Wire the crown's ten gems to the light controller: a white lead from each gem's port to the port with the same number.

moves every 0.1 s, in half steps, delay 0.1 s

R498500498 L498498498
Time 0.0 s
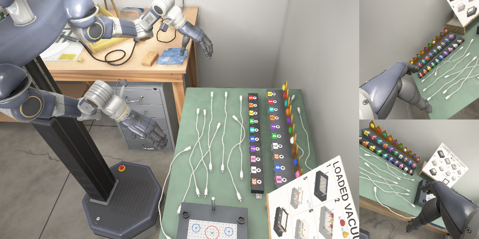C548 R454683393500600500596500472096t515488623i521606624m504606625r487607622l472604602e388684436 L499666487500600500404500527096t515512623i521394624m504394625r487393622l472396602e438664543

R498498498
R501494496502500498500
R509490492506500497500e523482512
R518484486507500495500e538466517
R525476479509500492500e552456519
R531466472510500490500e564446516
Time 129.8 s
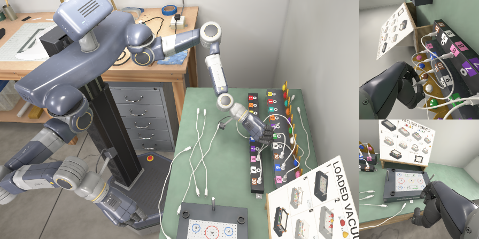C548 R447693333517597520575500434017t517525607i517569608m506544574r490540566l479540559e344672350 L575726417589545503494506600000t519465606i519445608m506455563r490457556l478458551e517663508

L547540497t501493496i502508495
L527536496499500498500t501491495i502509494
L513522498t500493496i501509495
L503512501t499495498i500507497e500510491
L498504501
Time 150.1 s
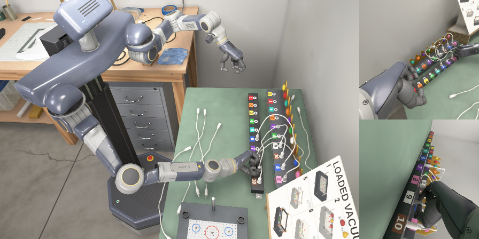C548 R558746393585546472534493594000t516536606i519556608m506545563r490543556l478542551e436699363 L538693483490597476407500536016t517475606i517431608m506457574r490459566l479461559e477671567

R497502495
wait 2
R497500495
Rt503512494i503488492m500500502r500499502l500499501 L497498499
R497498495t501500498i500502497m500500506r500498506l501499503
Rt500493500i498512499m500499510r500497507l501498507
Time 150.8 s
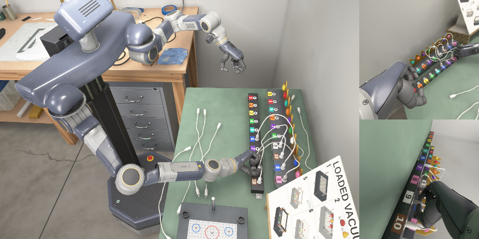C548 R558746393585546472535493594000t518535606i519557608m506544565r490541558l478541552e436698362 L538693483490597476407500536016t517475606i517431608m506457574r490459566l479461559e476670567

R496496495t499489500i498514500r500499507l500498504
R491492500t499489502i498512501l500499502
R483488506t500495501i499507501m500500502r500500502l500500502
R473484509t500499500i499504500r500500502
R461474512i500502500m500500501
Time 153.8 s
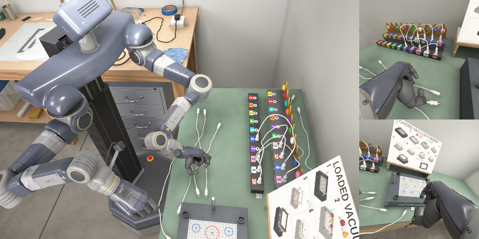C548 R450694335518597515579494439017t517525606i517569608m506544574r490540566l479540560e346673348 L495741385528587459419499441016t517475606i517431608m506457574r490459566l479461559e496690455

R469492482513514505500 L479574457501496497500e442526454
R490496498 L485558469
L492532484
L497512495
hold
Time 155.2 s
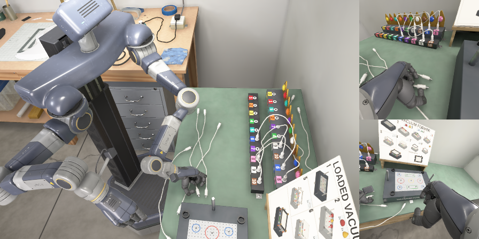C548 R447693333517597519575500434017t517525606i517569608m506544574r490540566l479540560e345672349 L492754377530587460420500440016t517475606i517431608m506457574r490459566l479461559e487695448

hold
L499512503t501496500i501505500
L500526504
L500524504i501505500
L499516503t500498500i500505500
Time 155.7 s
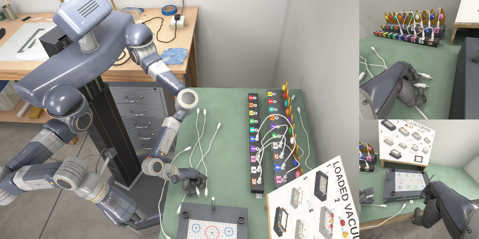C548 R447693333517597519575500434017t517525606i517569608m506544574r490540566l479540560e345672349 L492758378530587461420500440010t518472606i518435608m506457574r490459566l479461559e486697448

L499506503t500498500i500505500
Lt500498500i501505500
Lt500497500i501505500
R501498502 Lt500497500i501505500
Lt500496500i500503500
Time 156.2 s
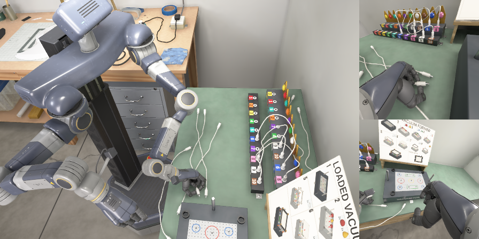C548 R447693333517597519575500434017t517525606i517569608m506544574r490540566l479540560e345672349 L492759378530587460420500440004t518468607i519442608m506457574r490459566l479461559e486698448

Lt500496498i501504498m500500499r500500499
Lt500491496i501509495m500500497r500500497l500500498
Lt501490495i502511494l501500497
L499492503t500494497i501507497m500500497r500500497
L499482503m500500497r500500497l501499498
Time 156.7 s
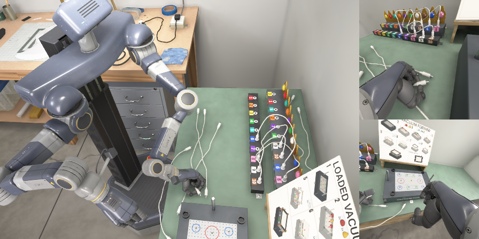C548 R447693333517597519575500434017t517525606i517569608m506544574r490540566l479540560e345672349 L492759378530587461420500440001t518467607i520445607m506457571r490460563l479460557e486698449

L501470502i500505498m500500497l500500498
L501462502m500500497r500500497l500500498e509480496
L499456503m500500497l500500498e511476495
L499454503t500495497m500500497r500499497l500499498
L499460503
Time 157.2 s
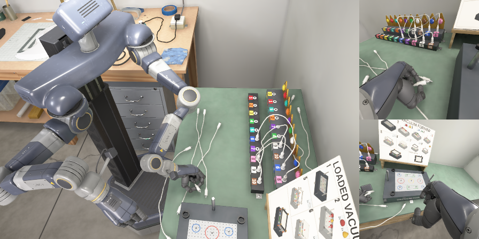C548 R447693333517597519575500434017t517525606i517569608m506544574r490540566l479540560e345672349 L492749378530587460420500440001t518467607i519445608m507456566r490459559l479460553e489693448

L498470501m500500497r500499498l500499498
L499484503
L499494503
Lm500499499r499499499l500499499
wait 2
L519486520512514503500
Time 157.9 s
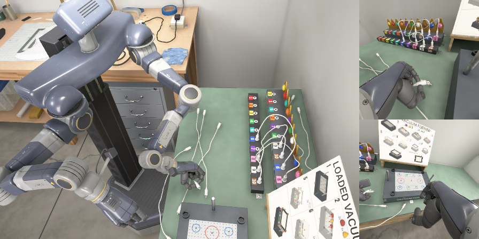C548 R447693333517597519575500434017t517525606i517569608m506544574r490540566l479540560e345672349 L492745378530587460420500440001t518467607i519445608m507456563r490458556l478458551e490691448

L538472537528528507500
R500498504 L552464548538542506500e559458545
L555462554545552505500t499494497i501506497r500499499e563444552
L555462554544556503500t500492496i502507496
L553462554543560501500t500491495i502508495
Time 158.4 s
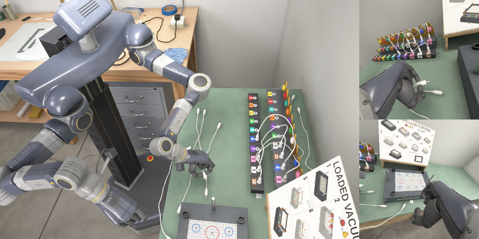C548 R447693333517597519575500434017t517525606i517569608m506544574r490540566l479540560e345672349 L503737389516597481404510472001t518467607i519445608m507455563r490457556l478458551e505680461

L552462553539562499500t501490495i502509495
L550462553537562493500t501489494i501510495e540442574
L548464554534562488500t501488493i501511494e533436573
L548464554531560485500t501487493e528442577
L548464557529558482500e519442582
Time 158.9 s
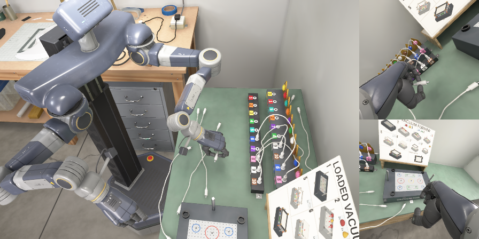C548 R447694333517597519575500434017t517525606i517569608m506544574r490540566l479540560e345672349 L517728404518598507407515533001t518466607i519445607m507455563r490457556l478458551e515665482

Re505502497 L551462560528556475500t501489494i502509495e512440585
L556470562525554470500t501488494i502510495e504442591
L564476564525552468500t501487493i502511494e496452593
L579486566523548465500e490456594
L590500567522544463500e485468589
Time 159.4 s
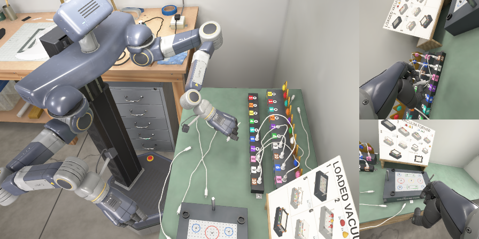C548 R447693333517597519575500434017t517525606i517569608m506544574r490540566l479540560e345673349 L534719420549586514441521578001t518466607i520445608m507455563r490457556l478458551e516650507

L597508567524542462500e483484579
L599510563524540462500e482494573
L601514562525538464500e483508566
L600516560525534464500e486522558
L600522550521528465500
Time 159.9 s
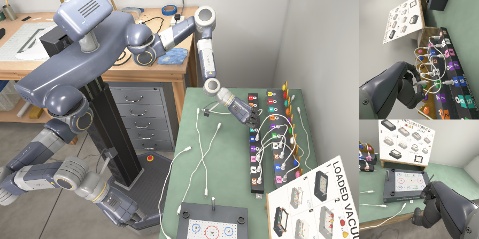C548 R447693333517597519575500434017t517525606i517569608m506544574r490540566l479540560e345673349 L563721437580560507481513597001t518466607i521445608m507455563r490457556l478458551e511650526

L597528535515520471500
L584534517507508479500
L567536501500500487500
L543536493
L524534495
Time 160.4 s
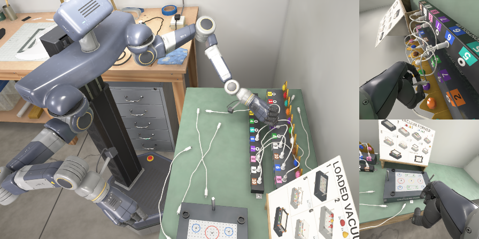C548 R447693333517597519575500434017t517525606i517569608m506544574r490540566l479540560e345673349 L586729443591542503494507600001t518466607i521445608m507455563r490457556l478458551e512669529

L510522497t502489494i500509495
L501512502t500492496i499507497
L498506501t500494497i499506498m500499500e502502495
L498502501e502500495
Lt500493497i500506497e501502497
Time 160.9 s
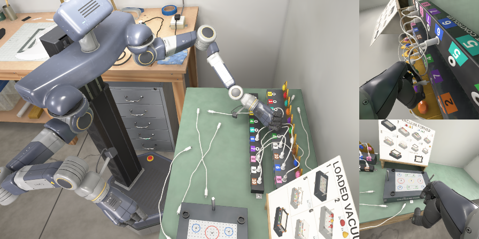C548 R447693333517597519575500434017t517525606i517569608m506544574r490540566l479540560e345673349 L588734442591542502494507600002t518466607i520445608m507455563r490457556l478458551e512673528

hold
hold
hold
hold
hold
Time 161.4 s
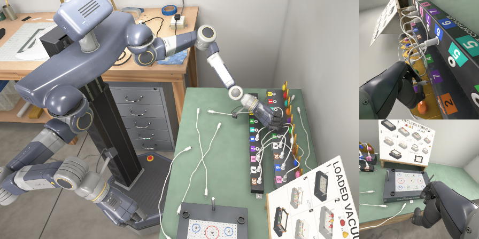C548 R447693333517597519575500434017t517525606i517569608m506544574r490540566l479540560e345673349 L588735442591542502494507600002t518467607i519445608m507455563r490457556l478458551e512673528

hold
L498500501
hold
hold
L498498501
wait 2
L498500501
L499504503
L499506503
L499504503
L498504501
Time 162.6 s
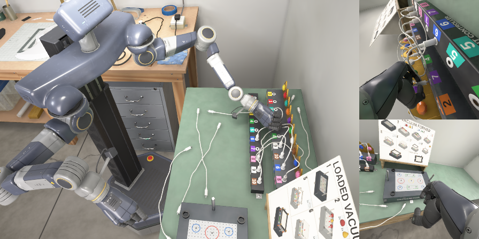C548 R447693333517597519575500434017t517525606i517569608m506544574r490540566l479540560e345673349 L588736442591542502494507600002t518467607i519445608m507455563r490457556l478458551e512675528

L498504501
L498504501
L498504501
hold
Lt501492496i502508496
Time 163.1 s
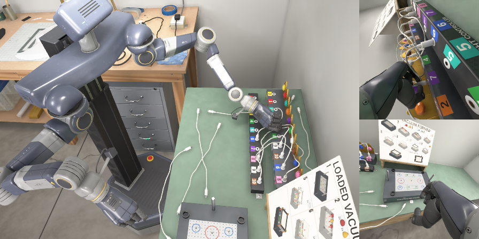C548 R447693333517597519575500434017t517525606i517569608m506544574r490540566l479540560e345673349 L588737442591542503494507600002t518467607i519445608m507455563r490457556l478458551e511676528

Lt501490495i502509495
Lt501489494i502510494
L499502503t501488494i501511494
Lt501485492i501514492
L496502506t502480488i500518488
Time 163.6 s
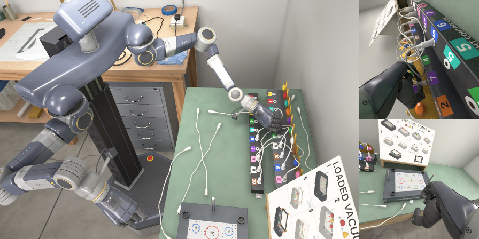C548 R447693333517597519575500434017t517525606i517569608m506544574r490540566l479540560e345673349 L588737442591542502494507600001t518466607i523445608m507455563r490457556l478458551e511676528

L495504509t503479487i501518487
L495506509
L496510506
L497514504
L497520504
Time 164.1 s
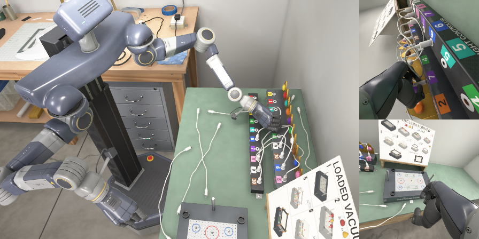C548 R447693333517597519575500434017t517525606i517569608m506544574r490540566l479540560e345673349 L588737443591542503494507600001t517465607i519445608m507455563r490457556l478458551e511678529

L498522505
L498522505
L496520506
hold
L497510504
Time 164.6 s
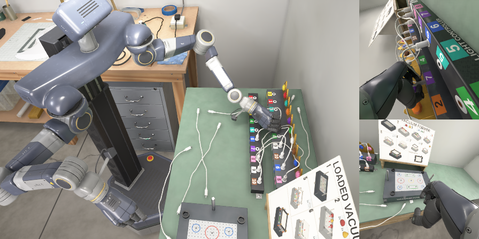C548 R446693333518597519575500434017t517525606i517569608m506544574r490540566l479540560e345673349 L588739443591541502494508600000t516465606i519444608m507455563r490457556l478458551e510680529

L496502502
Le503490496
hold
hold
hold
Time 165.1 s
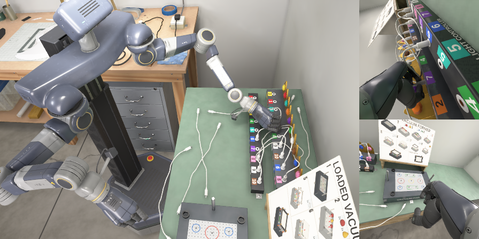C548 R447693333517597519575500434017t517525606i517569608m506544574r490540566l479540560e345673349 L588739443591542502494507600000t517465607i519445608m507455563r490457556l478458551e511678529

L496500502
L496498502t502487494i503512492m500501502r500501502l500501501
Lt500499497i500498497m500502507r500502507l501502505
L496498502t500507499i499488499m500502510r500502506l501502505
L496496502t499510500i498486500m500501505r500501508
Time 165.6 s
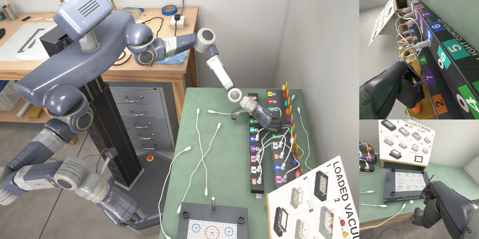C548 R447693333517597519575500434017t517525606i517569608m506544574r490540566l479540560e345673349 L588739443591542503494507600003t517466606i518441607m507457569r490459561l478460555e511677529

R501500506500498500500 L492492502t500511501i499488501m500500502l500500502
R515508535497492504500 L483488502t500505500i500495500m500499503r500501503l500500502
R529518568497486508500 L473486500t500501500i500499500r500500501
R541524594497480508500e544482472 L462480500i500501500l500500502
R548528608497476508500e557480466 L452472501
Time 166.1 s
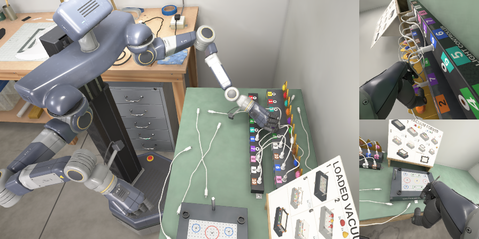C548 R453697346511598519581502442017t517525606i517569608m506544574r490540566l479540560e350671346 L582735443591542502494507600017t517475606i517430607m507456574r490460566l478460558e511673531

R550530613500472509500e575482462 L447466501
R549530614502468508500e589486464 L446462499500496500500l501501501
R550530613503466507500 L444458503496474500500
R550530613503466507500 L435456509490452503500
R549530612508466507500e615504480 L419448517488448503500e518488464
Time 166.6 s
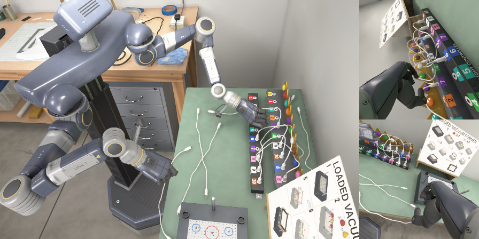C548 R466705377497598521594510468017t517525606i517569608m506544574r490540566l479540560e375668336 L567725444589543517476511597017t517475607i517431607m507456574r490460566l479461559e512665529

R549532612510464506500e616510491 L408440525487454506500e512492474
R549530614511462504500e614518501 L409434537481458516500e500494496
R549530614512462503500e612526510 L422434546475462526500e492492520
R550530613516462501500e608532521 L448442554471466536500e481490547
R550530613515462499500e603538530 L473454555468472544500e466492568
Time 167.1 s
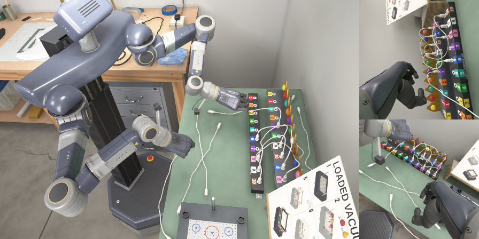C548 R480714408483594529599516505017t517525606i517569608m506544574r490540566l479540560e406673337 L545710455567564536440518578017t517475607i517431607m507456574r490460566l479461559e510662532

R550532613515462499500e599540539 L489460554464478546500e451498583
R550532613517462498500e595542550 L492464553459484544500e435508591
R549530612516462497500e590542557 L490468554454490542500
R549530612516464497500e585540566 L489468554450492540500
R549530612515466495500e581538576 L491468555452490539500
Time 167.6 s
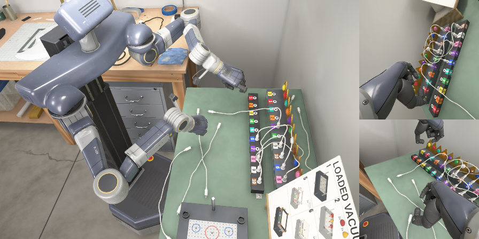C548 R493723439472590534590512541017t517525606i517569608m506544574r490540566l479540560e432683352 L541702469530595511423517562017t517475607i517431607m507456574r490460566l479461559e491665557

R549532612513466496500e577536585 L493470554455486540500
R551532611513468496500e576530597 L491470551462478541500
R550532609513470494500e568526605 L491472546470474539500
R548542604511474495500e555526609 L491478540477476535500
R544556596509478496500e543528612 L492482533483480528500
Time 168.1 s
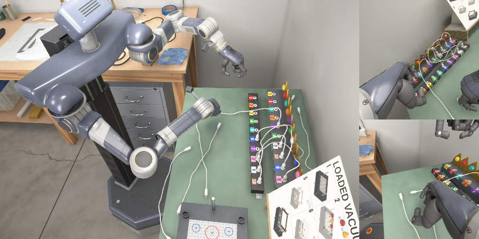C548 R507733470464587534574504567017t517525606i517569608m506544574r490540566l479540560e451691379 L539694481497598480409505541017t517475607i517431607m507456574r490460566l479461559e477670567

R537574582506486495500e528530604 L493488519490488516500
R530584566505494496500e513528591
R523576547
R515562531
R510536515501502497500
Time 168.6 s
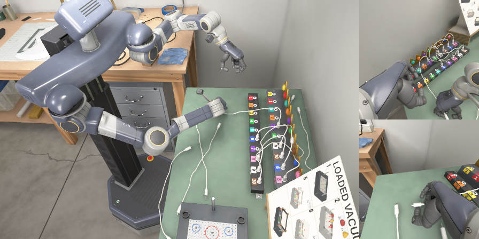C548 R514753487463586534569501573017t517525606i517569608m506544574r490540566l479540560e455698403 L538693484491596475407500536017t517475607i517431607m507456574r490460566l479461559e476670567

hold
R499500498
hold
hold
hold
hold
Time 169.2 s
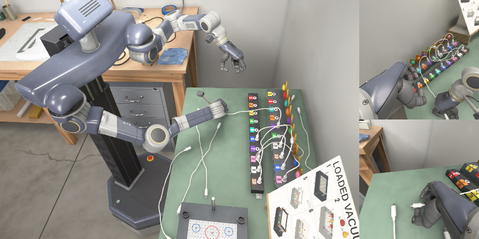C548 R515755487464587534569500572017t517525606i517569608m506544574r490540566l479540560e455698404 L538693484491597476407500536017t517475607i517431607m507456574r490460566l479461559e476670567

hold
R496496497 L496500497
R496496495
hold
L496498500
hold
R497500499t501504500i501496500
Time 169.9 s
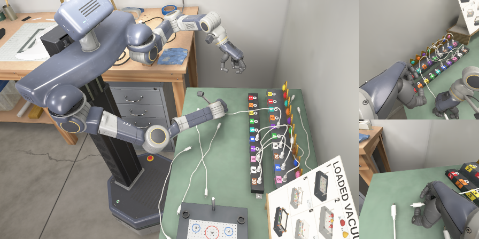C548 R515754487464587534569500572017t517525606i517569608m506544574r490540566l479540560e455698403 L538693483491597476407500536017t517475607i517431607m507456574r490460566l479461559e476670567

R496512502i501495500
R495522503t501504500i501495500
R496522502i500495500
R497514499t500502500i500495500
R496506500i500495500
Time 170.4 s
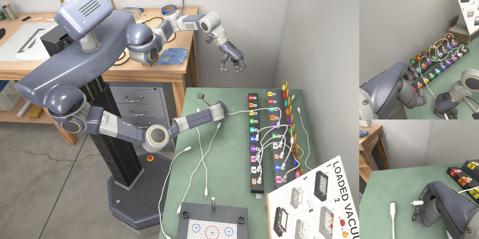C548 R515759487464587535569500572008t518530606i518562608m506544574r490540566l479540560e454700405 L538693484491597476407500536017t517475607i517431607m507456574r490460566l479461559e476670567

Rt500503500i501495500
Rt500503500i501495500
Rt500502500i500499500
Rt500504498i501495497m500500499r500500499l500500499
Rt500509496i501491495m500500497r500500497l500500497
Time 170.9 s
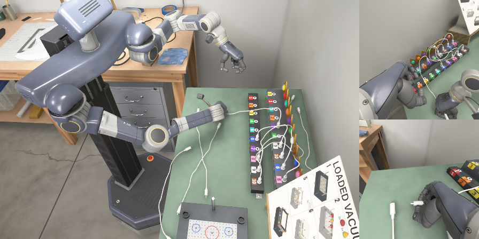C548 R515759487464587535569500572004t518532607i519559608m506544574r490540566l479540559e454700405 L538693483491597476407500536017t517475607i517431607m507456574r490460566l479461559e476670567

Rt501512494i502488493
Rm500500497r500500497
R496494497t501512494i502490495m500500497r500500497l501501498
R496486497m500500497l501501498
R496472497t501510495i502491496m500500497r500500497l501501498
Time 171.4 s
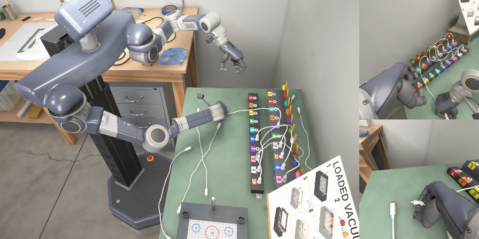C548 R515758487464587534569500572001t518534606i519556607m506544569r490540561l479540555e455700405 L538693484491597476407500536017t517475607i517431607m507456574r490460566l479461559e476670567

R496460500t500506497i501494498m500500497r500500497l500500498 L497498499
R497454499t500504498i500495499m500500497l500500498
R497454499i500495498m500500497r500501497l500500498
R497460499l500500498e508478489
R497470499m500501498l500501498
